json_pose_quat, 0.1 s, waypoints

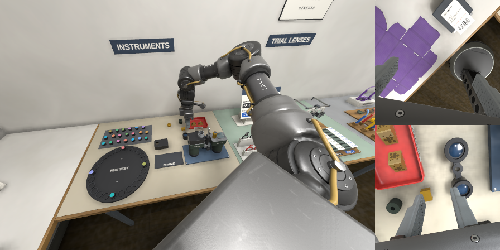R 544 -398 940, -1 0 -100, -87 48 1, 38. L 372 529 1269, 0 0 -100, 0 -100 0, 110. Base. Head -39 44. Camera 115 -52 1462, 56 -45 -70, -63 -78 0
{"right": {"position": [0.544, -0.398, 0.940], "rotation": [0.003, 0.508, -0.862, -0.004], "gripper": 0.038}, "left": {"position": [0.372, 0.529, 1.269], "rotation": [0.000, -1.000, 0.000, 0.000], "gripper": 0.110}, "base": [0.000, 0.000, 0.000], "head": [-0.679, 0.769]}

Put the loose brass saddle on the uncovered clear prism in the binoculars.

{"right": {"position": [0.579, -0.391, 0.907], "rotation": [0.003, 0.508, -0.862, -0.001]}, "left": {"position": [0.371, 0.529, 1.269]}, "head": [-0.670, 0.769]}
